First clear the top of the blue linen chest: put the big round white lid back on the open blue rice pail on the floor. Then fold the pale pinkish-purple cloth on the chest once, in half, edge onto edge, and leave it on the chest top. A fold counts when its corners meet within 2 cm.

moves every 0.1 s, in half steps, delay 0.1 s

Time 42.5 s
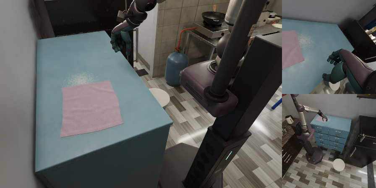C541 R480585411504600497416505553044t515517625i521576625m504577625r487577621l473579609e580489407

R439508363503460503500
R439506363503460503500
R441506364503460503500
R441506364503458503500
R441508364503458503500e433526467
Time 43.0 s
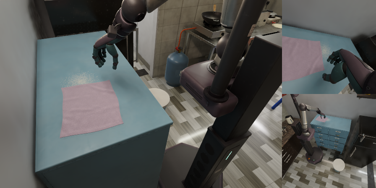C541 R469586387503600500405503531044t515517625i521576625m504577625r487577621l473579609e571491405

R441508364501458504500
R441508364501460504500
R442510366501460504500
R442514369503460503500
R444524375503462503500
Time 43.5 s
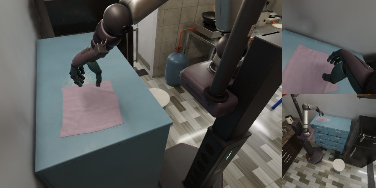C541 R457588361501600502400501504044t515517625i521576625m504577625r487577621l473579609e557497399

R448532379501464504500
R450544388501466504500
R454550395500468506500
R455558400498468504500
R460558409498472504500
